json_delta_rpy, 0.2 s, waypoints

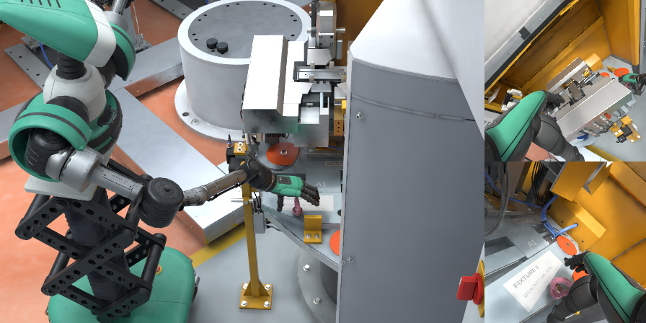R 617 54 51, 21 5 -98, 94 26 21, 96, tips 15 -9 124, 21 101 125, 4 102 125, -12 102 122, -28 102 104. L 374 376 574, 0 0 -100, -100 0 0, 96, tips 15 12 123, 21 -106 124, 4 -106 125, -13 -107 122, -28 -104 102. Camera 722 -1287 1402, -14 74 -66, 99 13 -7

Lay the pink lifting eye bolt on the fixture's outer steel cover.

{"right": {"position": {"x": 0.0, "y": -0.2, "z": 0.3}, "grip": 0.86, "thumb": {"thumb_x": 0.0, "thumb_y": 6.0, "thumb_z": 1.0}, "index": {"index_x": 0.0, "index_y": -9.5, "index_z": -0.1}, "middle": {"middle_x": 0.0, "middle_y": -7.8, "middle_z": 0.0}, "ring": {"ring_x": 0.0, "ring_y": -7.8, "ring_z": 0.0}, "little": {"little_x": 0.0, "little_y": -3.0, "little_z": 2.0}}, "left": {"position": {"x": -0.3, "y": 0.4, "z": 0.0}}}
